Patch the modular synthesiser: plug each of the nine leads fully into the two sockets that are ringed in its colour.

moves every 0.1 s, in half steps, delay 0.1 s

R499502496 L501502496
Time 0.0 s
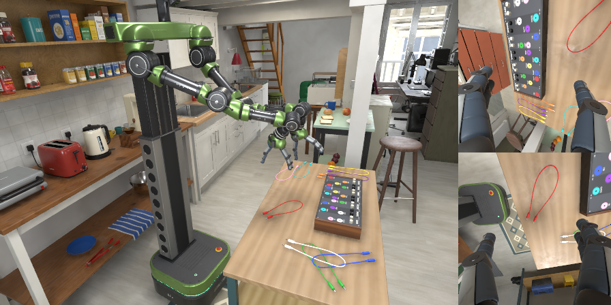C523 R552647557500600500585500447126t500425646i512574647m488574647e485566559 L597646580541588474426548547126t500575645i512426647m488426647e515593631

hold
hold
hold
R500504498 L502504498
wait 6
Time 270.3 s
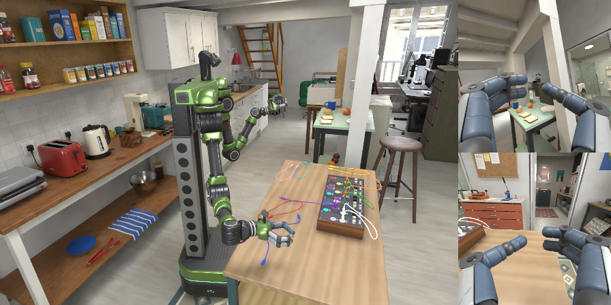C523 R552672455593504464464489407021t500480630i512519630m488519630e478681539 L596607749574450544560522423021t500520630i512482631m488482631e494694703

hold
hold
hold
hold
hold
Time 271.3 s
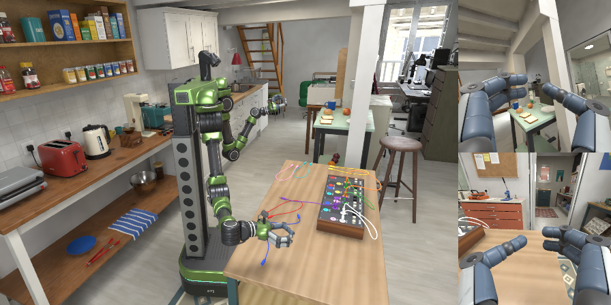C523 R551673454593505464464489407021t500480630i512519630m488519630e478681539 L595606747574449544560522423021t500520630i512482631m488482631e493694703

R509520586516504526500
R512524606521506532500
R513528619523508538500
R515530627526508539500
R515530627526506539500
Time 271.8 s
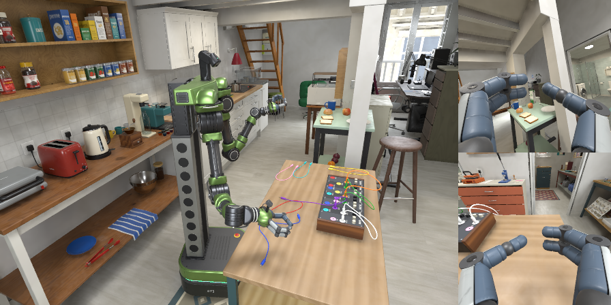C523 R554678475587530462462494408021t500480630i512519630m488519630e478689556 L595606747574449544560522423021t500520630i512482631m488482631e493694703

R515530629526506539500
R517530628527506541500
R517530628527506541500
R517530628527506541500
R515530629527506541500
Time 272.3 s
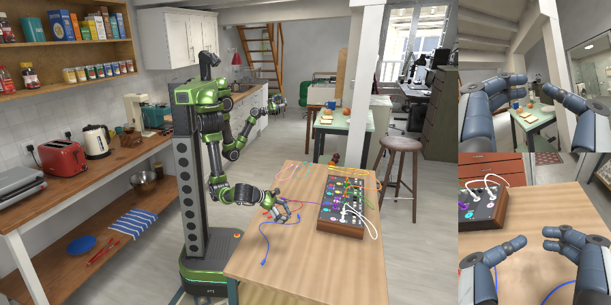C523 R558685502573560466458500409021t500480630i512519630m488519630e478693571 L595606747574449544560522423021t500520630i512482631m488482631e493694703

R515530629527508541500
R516530626527508541500
R516532626527508541500
R516532626527506541500
R517532628527506541500
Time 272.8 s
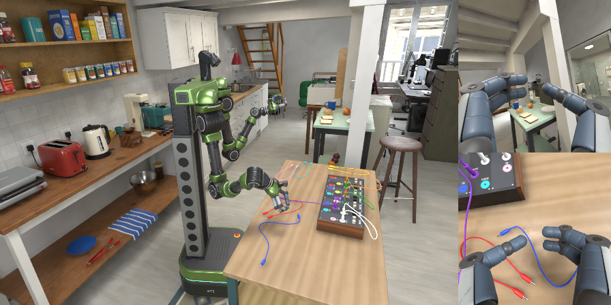C523 R561691529550583476453503412021t500480630i512519630m488519630e478694578 L595606747574449544560522423021t500520630i512482631m488482631e493694703

R517532628527506541500
R519532627527506541500
R519532627529508540500
R519532627529508540500
R517532628527508541500
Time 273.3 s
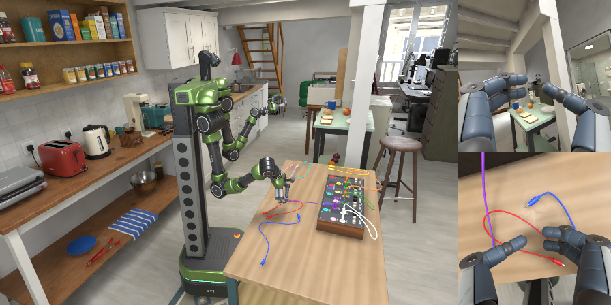C523 R565698555523597491447505415021t500480630i512519630m488519630e481694580 L595606747574449544560522423021t500520630i512482631m488482631e493694703

R516532626526506539500
R517534623526506539500
R515538609524506535500
R513546593523506532500
R509554560516504521500
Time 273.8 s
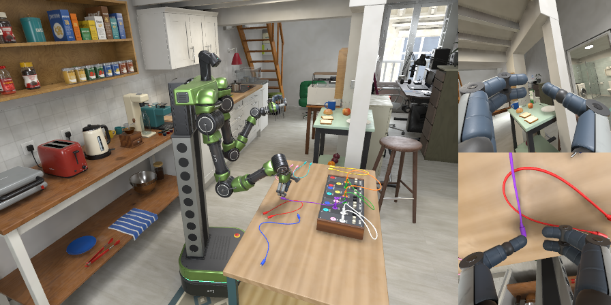C523 R568705580497600507442504419021t500480630i512519630m488519630e487693582 L595606747574449544560522423021t500520630i512482631m488482631e493694703

R504556533510502513500
R499542512
R499524503
hold
hold
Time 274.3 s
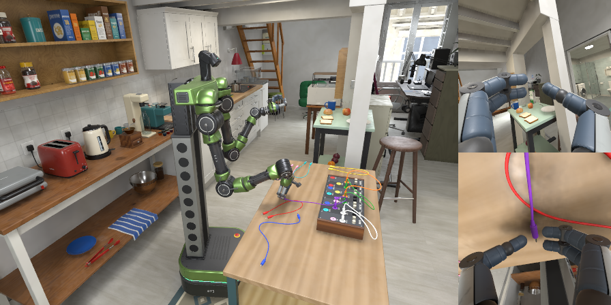C523 R568712584491599511441504419021t500480630i512519630m488519630e486693583 L595606747574449544560522423021t500520630i512482631m488482631e493694703

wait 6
R498502496
R498504495
hold
R498504496
hold
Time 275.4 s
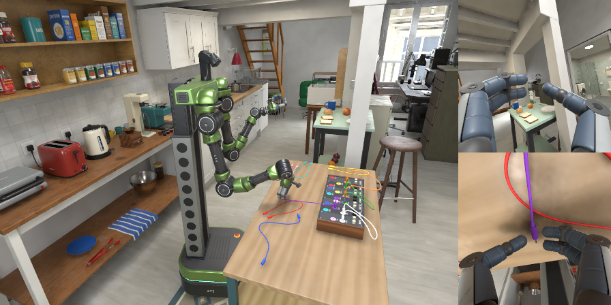C523 R568712584491599511441504419021t500480630i512519630m488519630e486693583 L595606747574449544560522423021t500520630i512482631m488482631e493694703

hold
R499504498
R498508501500496500500
R499512503500494500500
R499514503502492499500
R498516501502492499500
R497518499502492499500
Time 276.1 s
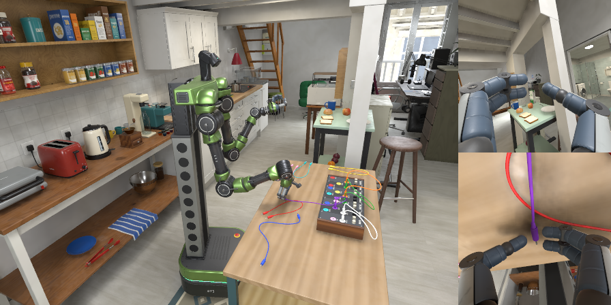C523 R568714585491599511443504418021t500480630i512519630m488519630e486693583 L595606747574449544560522423021t500520630i512482631m488482631e493694703

R497518499
R499516498500496500500
R499516498
R499516498
R498518496500498500500
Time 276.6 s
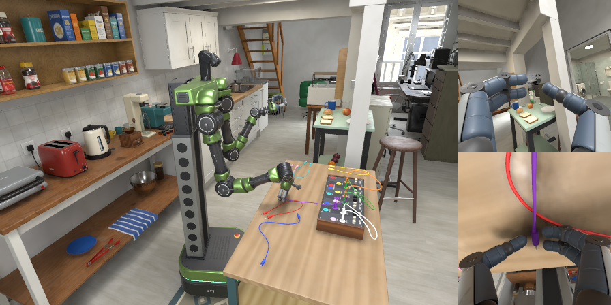C523 R568717585491599511446505416021t500480630i512519630m488519630e486694583 L595606747574449544560522423021t500520630i512482631m488482631e493694703

R497518497
R497518497
R497500499500500500500i500500501 L497500497
Ri500500502 L498500496
hold
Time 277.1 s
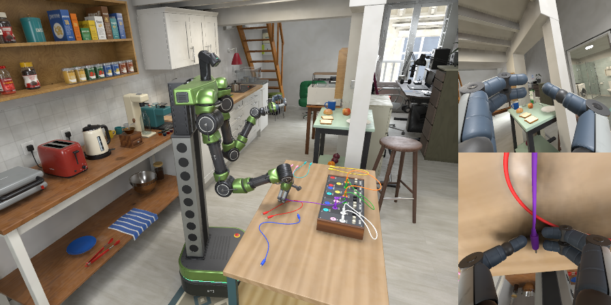C523 R568718585491599511447504415021t500480629i512518629m488519630e485694583 L595606747574449544560522423021t500520630i512482631m488482631e493694703

Ri500500502
hold
hold
R499506498i500501501
R499508498
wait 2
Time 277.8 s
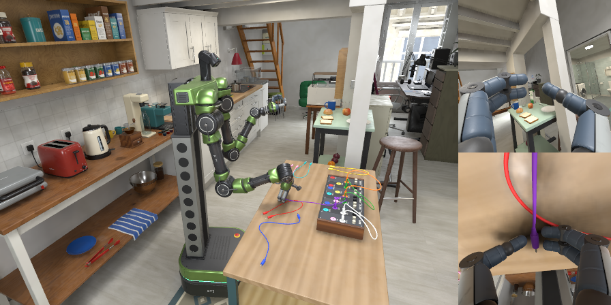C523 R568718585491599511447504416021t500480629i512518630m488519630e485694583 L595606747574449544560522423021t500520630i512482631m488482631e493694703

hold
Rt500505500i500496501m500495500
hold
Rt500505500i500496501m500495500
Rt500505500i500496501m500495500
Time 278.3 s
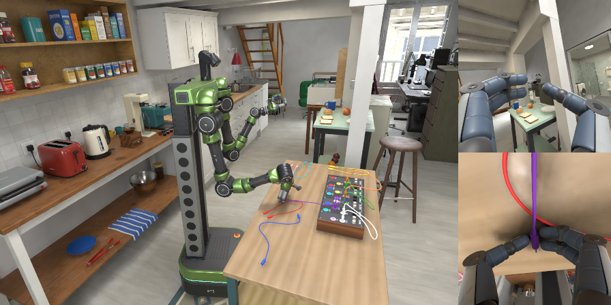C523 R568718585491599511447504416012t500485629i512515630m488514630e485694583 L595606747574449544560522423021t500520630i512482631m488482631e493694703

Rt500505500i500496501m500495500
Rt500505500i500496501m500495500
Rt500499500i500495501m500501500
Rt500505497i500497499m500496498
Rt500514490i500490494m500489493
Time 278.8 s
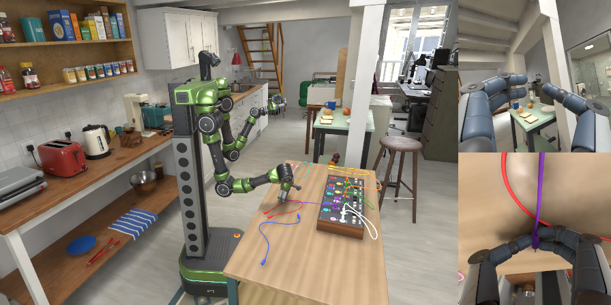C523 R568718585491599511447504416006t500488630i512511631m488512631e486694583 L595606747574449544560522423021t500520630i512482631m488482631e493694703

Rt500522483i500484490m500482489
R497502499t500521482i500483489m500481488
R497494499i500482489
R499484498t500518486
R499472498
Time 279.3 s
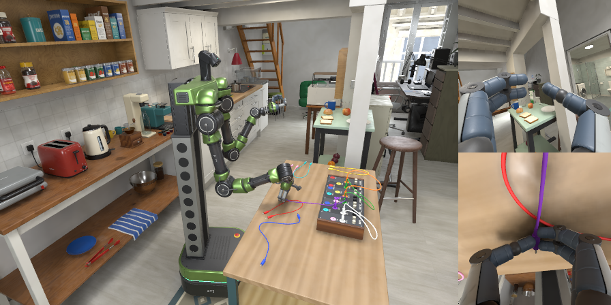C523 R568717585490599511447504415002t500493626i512512630m488511631e486694583 L595606747574449544560522423021t500520630i512482631m488482631e493694703

R498464496
R498462496
R498462496
R499466498
R497476499
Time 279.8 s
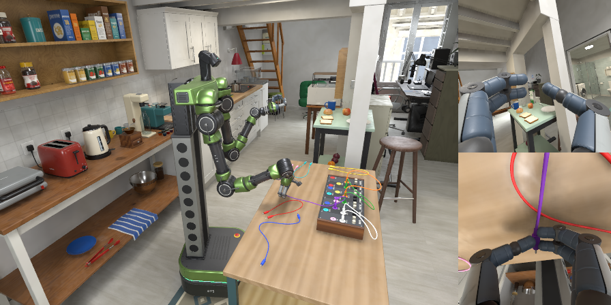C523 R568710585491599511447504415002t500493626i512511630m488511631e489693582 L595606747574449544560522423021t500520630i512482631m488482631e493694703

R497486499
hold
hold
hold
R503480512498500496500
R508460529494500492500
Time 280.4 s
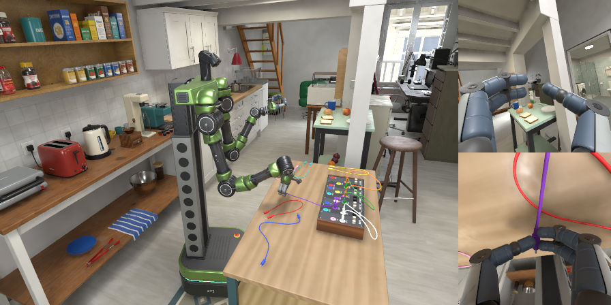C523 R568708585491599511447504416002t500493626i512511630m488511631e489693582 L595606747574449544560522423021t500520630i512482631m488482631e493694703

R511440545486500482500
R512432552475502474500
R512424558469502464500
R515418559464504459500
R522412560464504457500
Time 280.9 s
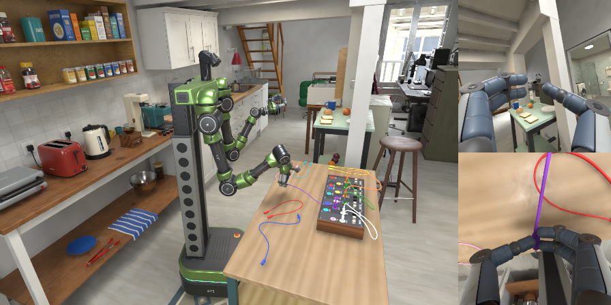C523 R571695594506600497447501415002t500493626i512511630m488511631e490693586 L595606747574449544560522423021t500520630i512482631m488482631e493694703

R530408559463504455500
R545400557464506457500
R559394555464508459500
R574388548469510465500
R587388543472510471500
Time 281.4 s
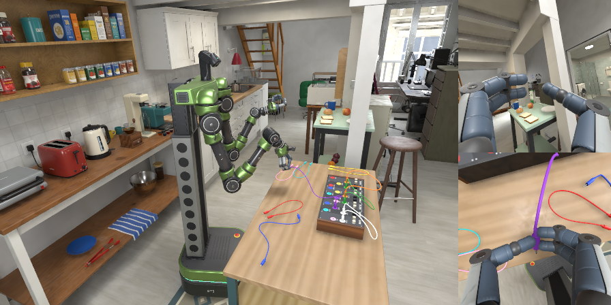C523 R581675605534590471442495418002t500493626i512511631m488512631e499690594 L595606747574449544560522423021t500520630i512482631m488482631e493694703

R596388534475512474500
R602392527476512476500
R606394517478512475500
R608396507478512475500
R611400495479510477500
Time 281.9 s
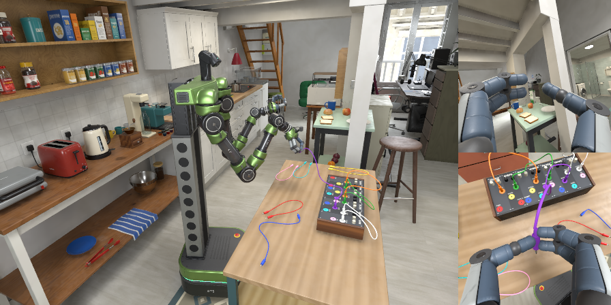C523 R601652612545576453435492425002t500493626i512511631m488512631e520679605 L595606747574449544560522423021t500520630i512482631m488482631e493694703

R615402482480508478500
R614408467482502479500
R614412452483498481500
R611420435486492484500
R609426421487488486500
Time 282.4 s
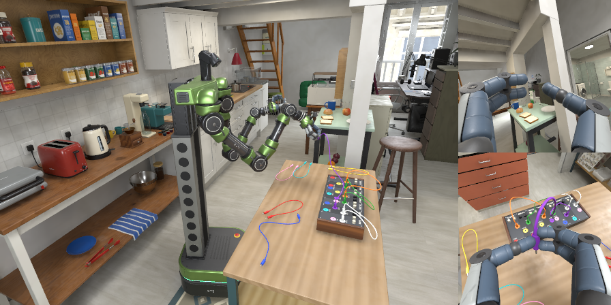C523 R625632607553562442431492428002t500493626i512511631m488512631e536666607 L595606747574449544560522423021t500520630i512482631m488482631e493694703

R606434409490486487500
R604444399490484487500
R600456390491484489500
R600470384491482491500
R596490377495480493500
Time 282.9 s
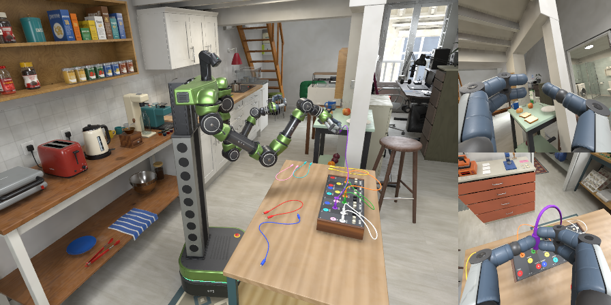C523 R647620589563553443437491423002t500493626i512511631m488512631e547655595 L595606747574449544560522423021t500520630i512482631m488482631e493694703

R592508372498478496500
R584530369500476500500
R576550370503474503500
R564570373504472505500
R550588380504472505500
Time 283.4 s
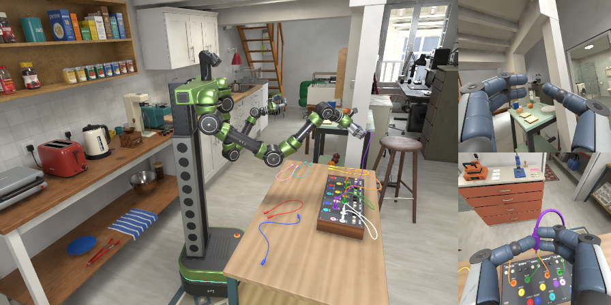C523 R666623564571552452449490414002t500493626i512511631m488512631e551649577 L595606747574449544560522423021t500520630i512482631m488482631e493694703

R527608394504476505500
R502624411503480503500
R472634442503486501500
R445634470502490499500
R420630498500494496500
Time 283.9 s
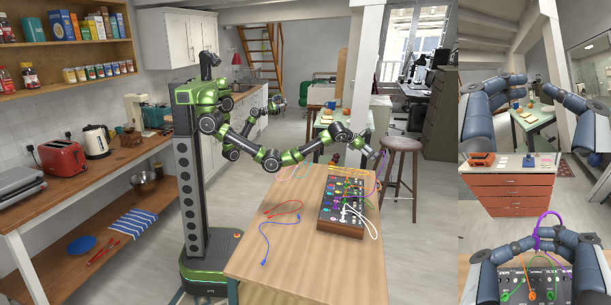C523 R669645546576555464463491408002t500493626i512511631m488512631e544656567 L595606747574449544560522423021t500520630i512482631m488482631e493694703

R404624516496498491500
R392612533492500482500
R384596540487500471500
R382576545482500460500
R389560545479500452500
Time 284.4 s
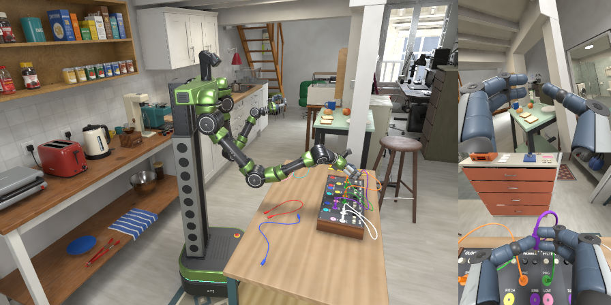C523 R649668551582544463463491407002t500493626i512511631m488512631e517681574 L595606747574449544560522423021t500520630i512482631m488482631e493694703

R410560538477500449500
R432570528479500452500
R456584515484502463500
R474590505489502474500
R488586499
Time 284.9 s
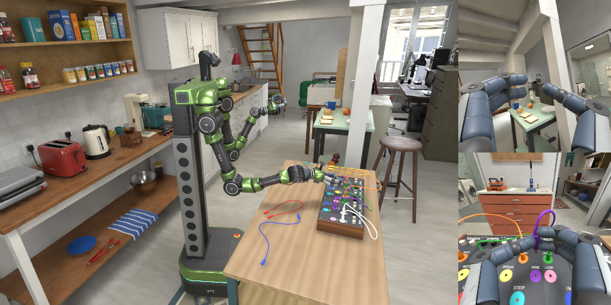C523 R634681558591512459460490409002t500493626i512511631m488512631e493692582 L595606747574449544560522423021t500520630i512482631m488482631e493694703

R496574495
R498550496
hold
hold
hold
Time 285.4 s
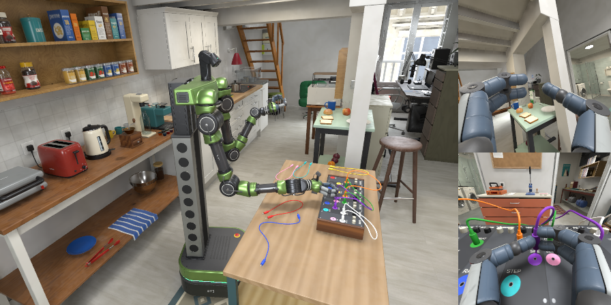C523 R633692558591507459459490409002t500493626i512511631m488512631e491692582 L595606747574449544560522423021t500520630i512482631m488482631e493694703

hold
hold
hold
hold
hold
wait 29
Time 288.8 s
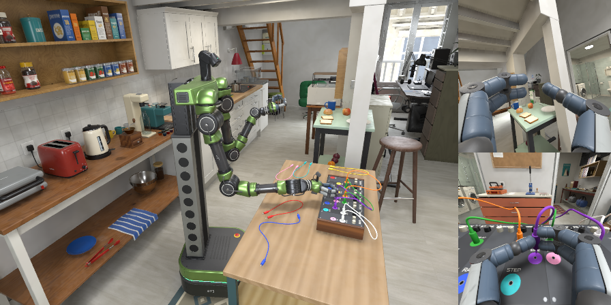C523 R633692558591507459460490409002t500493626i512511631m488512631e491692582 L595606747574449544560522423021t500520630i512482631m488482631e493694703

hold
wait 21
R499504498
R497508499504500498500
R494512501505500496500
R494516501505500496500
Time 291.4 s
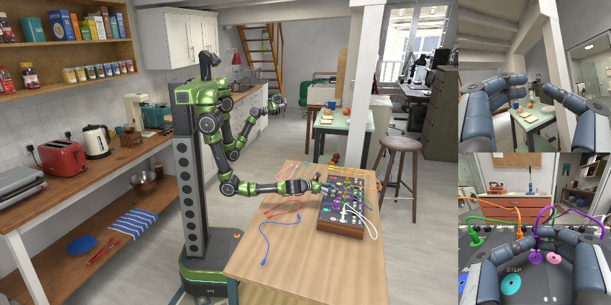C523 R633692558591507459460491409002t500493626i512511631m488512631e491693582 L595606747574449544560522423021t500520630i512482631m488482631e493694703

R497516499
R501514497502500499500
R505512496
R504512494
R502514495
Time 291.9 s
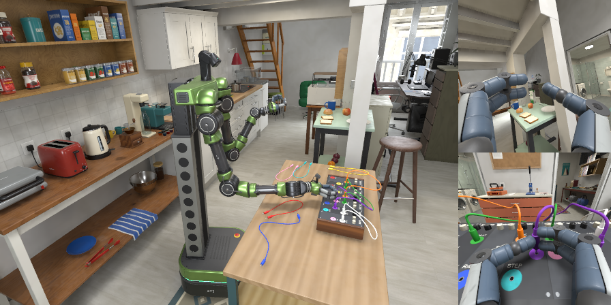C523 R634695558591506459459493409002t500493626i512511631m488512631e491692582 L595606747574449544560522423021t500520630i512482631m488482631e493694703

R498516496
hold
hold
hold
hold
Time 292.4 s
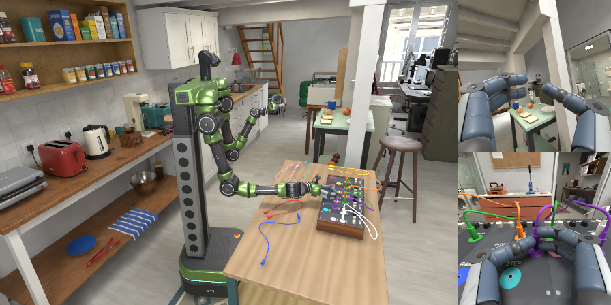C523 R633696558591507459459493409002t500493626i512511631m488512631e491692582 L595606747574449544560522423021t500520630i512482631m488482631e493694703

hold
hold
hold
R499510498
R499514498
R497518499
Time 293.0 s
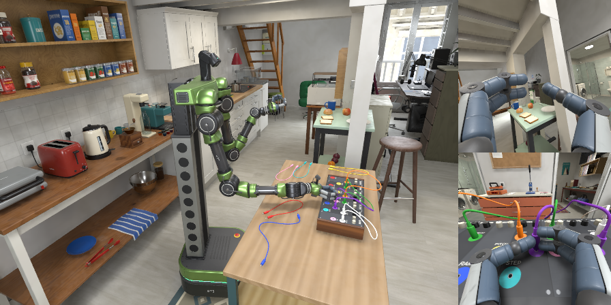C523 R633696558591506459459493409002t500493626i512511631m488512631e491692582 L595606747574449544560522423021t500520630i512482631m488482631e493694703

R497522497
R497524497
R497528497
R497528497
R496530500
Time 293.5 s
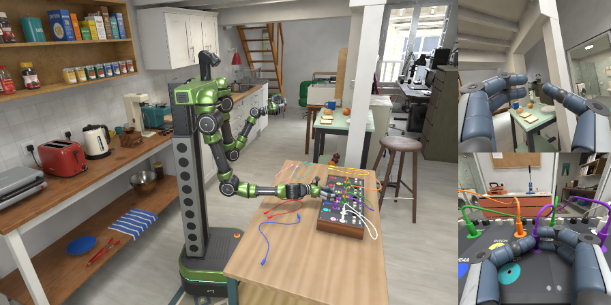C523 R633698558591506459459493409002t500493626i512511631m488512631e491692582 L595606748574449544560522423021t500520630i512482631m488482631e493694703

R496534500
R496540500
R496544500
R500504496500500500500 L502500495
L502500495
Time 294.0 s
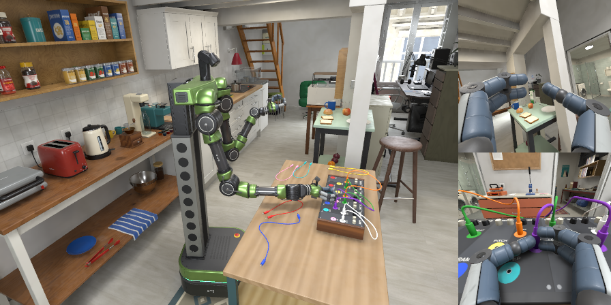C523 R633698558591505459459493409002t500493626i512511631m488512631e492692582 L594606748574449544560522423021t500520630i512482631m488482631e493694703

hold
hold
hold
hold
hold
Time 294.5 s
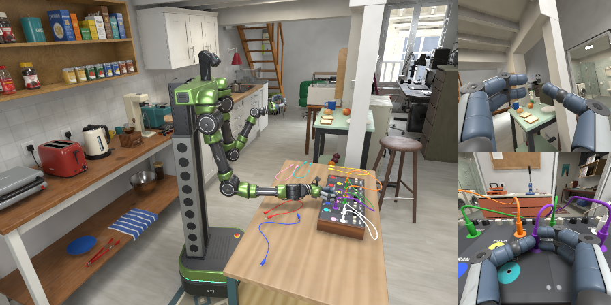C523 R634698558591505459459493409002t500493626i512511631m488512631e491693582 L594606748574449544560522423021t500520630i512482631m488482631e493694703

Rt500510493i500489492m500488492
Rt500496500i500500497m500500497
Rt500488503i500507499m500506499
R499506498t500487504i500508500m500507500
Rm500508501
Rt500497501i500503500m500506501
hold
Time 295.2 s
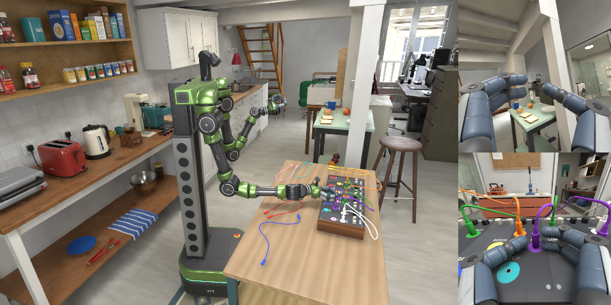C523 R634698558591505459459493409022t500480629i512519631m488519630e491692582 L595606748574449544560522423021t500520630i512482631m488482631e493694703

R492502501i500499500
R468498512
R446492526498498501500
R443474538491496500500m500498500
R457456552480492500500
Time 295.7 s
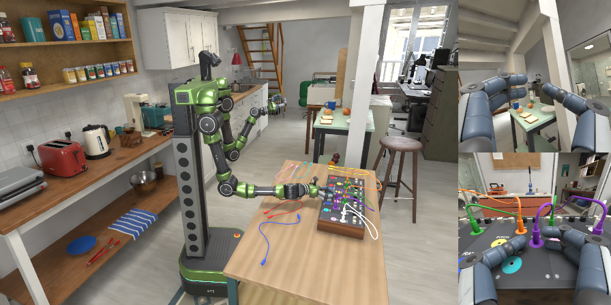C523 R629697561591505459460492409023t500480629i512518631m488521631e485694584 L595606747574449544560522423021t500520630i512482631m488482631e493694703

R483440565465486500500m500498500
R506436578452480501500
R521440587444474501500m500499500
R530450594439472501500
R533464599438470499500
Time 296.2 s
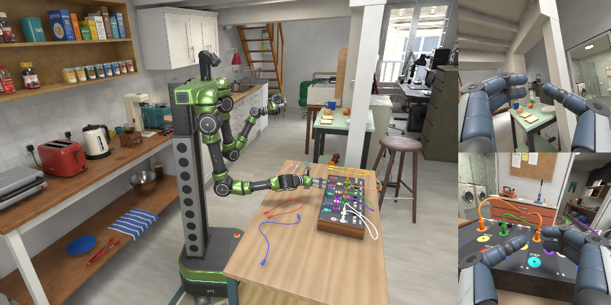C523 R627685576595496470470466411021t500480629i512518631m488519631e484694586 L595606748574449544560522423021t500520630i512482631m488482631e493694703

R534474601437468497500
R531484604437466497500
R529486605437466497500
R525492607437466497500
R522494608439466496500
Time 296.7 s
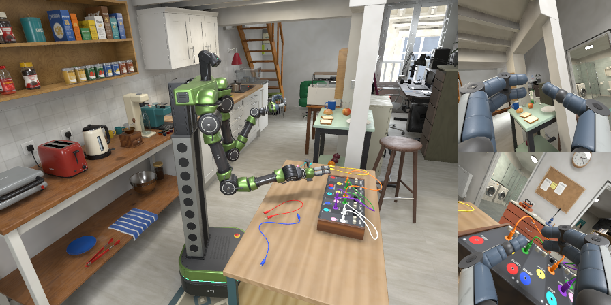C523 R634680598599486496487430429021t500480629i512518631m488519631e493692587 L595606748574449544560522423021t500520630i512482631m488482631e493694703

R515500609439464496500
R512502611439464496500
R508506608438464494500
R504510608440462494500
R501512607440462494500
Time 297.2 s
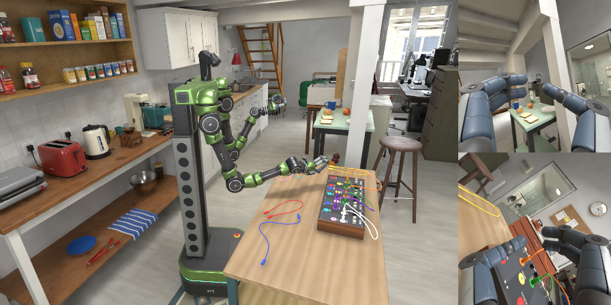C523 R638680621596488526498407464021t500480629i512518631m488519631e500690590 L594606748574449544560522423021t500520630i512482631m488482631e493694703

R496516605441462495500
R493520604441462495500
R488522602441460495500
R485526599443460495500
R480528594443460495500
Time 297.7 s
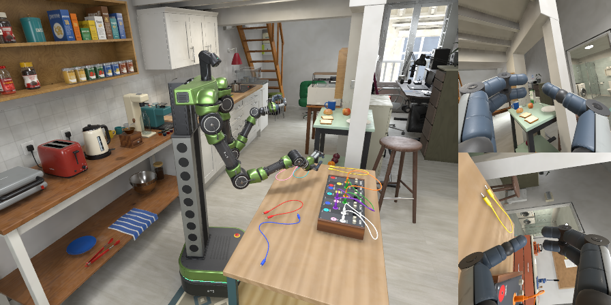C523 R637684644585501553499400504021t500480629i512518631m488519631e507687595 L595606748574449544560522423021t500520630i512482631m488482631e493694703

R478530589443460495500
R474530586443458495500
R472532580442458497500
R469534577442458497500
R466534572442458497500
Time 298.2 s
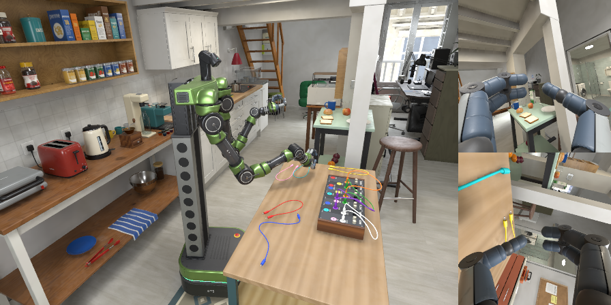C523 R632690662567524570488410542021t500480629i512518631m488519631e513683602 L594606748574449544560522423021t500520630i512482631m488482631e493694703

R465534568444458496500
R462534563444458496500
R462534556444460496500
R460532553443460499500
R457530547443460499500
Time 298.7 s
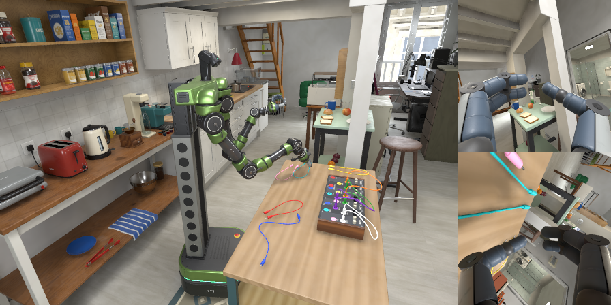C523 R625698676547552572470433568021t500480629i512518631m488519631e517679610 L594606748574449544560522423021t500520630i512482631m488482631e493694703

R456526544441460500500
R453524538441460500500
R454520534442460502500
R453518527442460502500
R452512526442460502500
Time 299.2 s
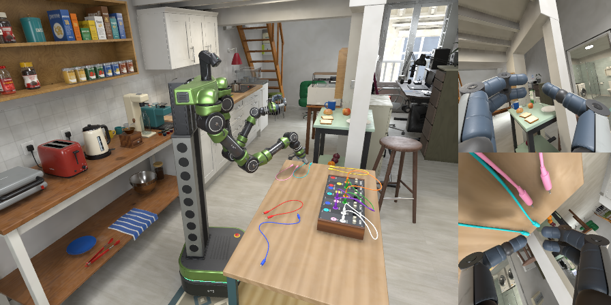C523 R616704685528579555449464578021t500480629i512518631m488519631e520674620 L594606748574449544560522423021t500520630i512482631m488482631e493694703

R451508522441462504500
R449508518441464504500
R450508516443466504500
R453510512447470504500
R460514509456476504500
